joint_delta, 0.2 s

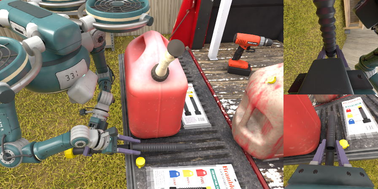R joints 26 24 -45 108 -140 52 20, 400 27 825, 50 66 -56, 60 -73 -32, 33. L joints -6 12 -39 120 33 -56 58, 250 -93 786, 31 -79 -53, 18 -50 85, 31. Torso joints 482. Camera 708 -337 1516, -46 59 -66, 78 62 0

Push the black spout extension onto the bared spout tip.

R482510505518493497509468 L500500500500500500500470
